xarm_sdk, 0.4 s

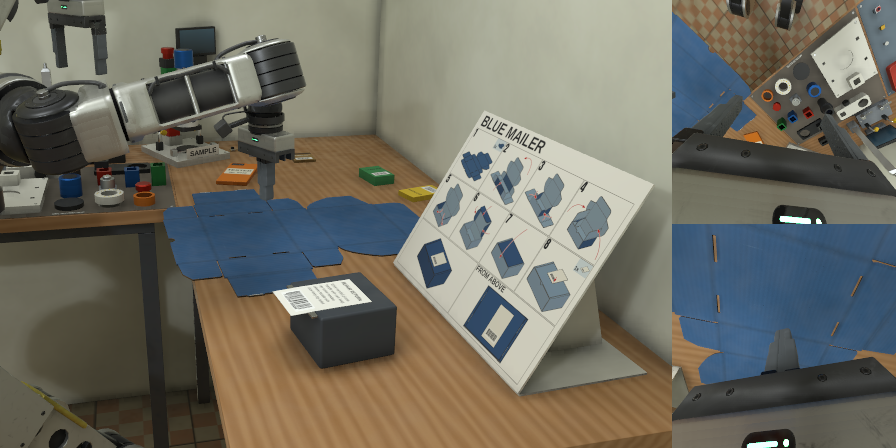R 505 -177 77, 0 0 -100, 17 99 0, 0. L 369 167 294, 0 0 -100, 0 100 0, 110. Base. Camera -517 -1087 527, 76 55 -35, 60 -80 2
right.set_servo_cartesian([505.2, -177.4, 77.4, -179.7, 0.0, 170.1])
right.set_gripper_position(0)
left.set_servo_cartesian([368.6, 166.9, 294.3, -180.0, 0.0, -179.9])
left.set_gripper_position(850)
base.move(0.0, 0.0, 0.0)

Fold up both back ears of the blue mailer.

right.set_servo_cartesian([505.1, -177.5, 77.4, -179.8, 0.0, 170.1])
left.set_servo_cartesian([368.2, 166.0, 294.4, -180.0, 0.0, -179.9])
base.move(27.5, -3.0, -13.1)
